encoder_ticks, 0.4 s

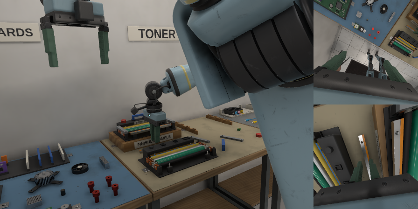R joints 104 13 -106 61 -88 71 -26, 593 -103 47, 1 0 -100, 96 -27 1, 20. L joints -3 139 36 107 133 -80 38, 426 284 386, 0 0 -100, 0 -100 0, 110. Torso joints 458. Base. Camera -39 533 384, 68 -70 -21, -73 -69 -5
3227,2200,841,2746,1049,2856,1756,20,2012,3630,2454,3265,3561,1138,2486,110,458,0,0,2048

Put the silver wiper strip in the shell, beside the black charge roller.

3197,2179,840,2686,1050,2846,1721,20,2011,3630,2454,3264,3561,1138,2486,110,458,0,0,2048
